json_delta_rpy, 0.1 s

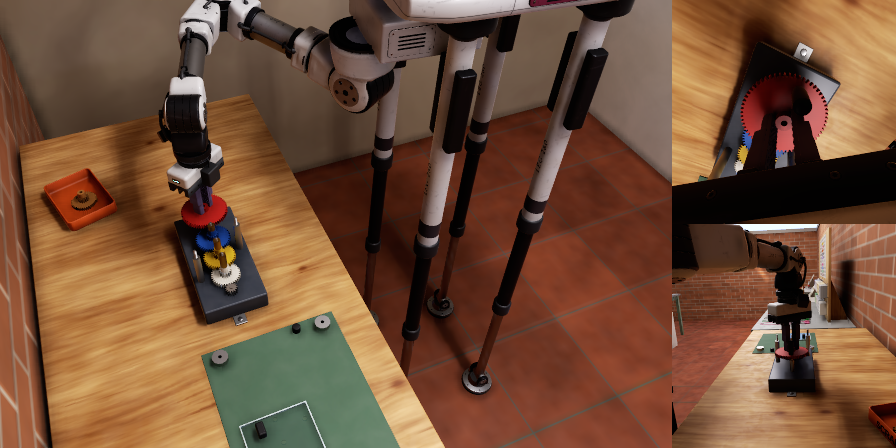R 597 87 965, 1 0 -100, -71 -71 -1, 17. Base. Camera 592 1016 1850, -20 -66 -73, -96 28 1

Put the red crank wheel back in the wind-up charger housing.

{"arm": {"position": {"x": 0.1, "y": -0.1, "z": -2.5}, "grip": 0.00}}
